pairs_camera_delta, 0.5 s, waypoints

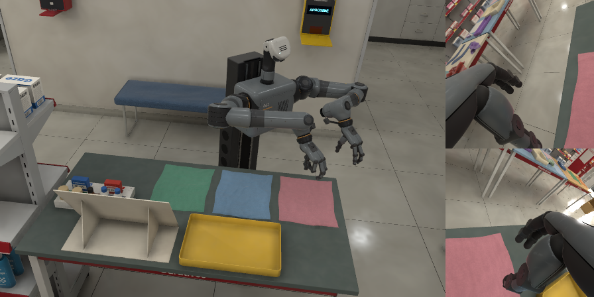R 383 96 1700, -4 84 55, 61 46 -65, 58, tips 17 10 124, 27 84 124, 6 84 124, -13 40 67. L 565 32 1823, -6 83 55, -60 -47 65, 92, tips 17 8 123, 29 -100 125, 6 -101 125, -13 -40 66. Base. Camera 1200, 4 -83 -55

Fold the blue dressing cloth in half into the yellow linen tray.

R: position x=+0 y=+0 z=+0 grip=+1 thumb thumb_x=+0 thumb_y=+0 thumb_z=+0 index index_x=+0 index_y=+0 index_z=+0 middle middle_x=+0 middle_y=+0 middle_z=+0 ring ring_x=+0 ring_y=+0 ring_z=+0 | L: position x=+0 y=+0 z=+0 thumb thumb_x=+0 thumb_y=-1 thumb_z=+0 index index_x=+0 index_y=+0 index_z=+0 middle middle_x=+0 middle_y=+0 middle_z=+0 ring ring_x=+0 ring_y=+0 ring_z=-1 | base forward=-1 left=+0 turn_left=-18.4
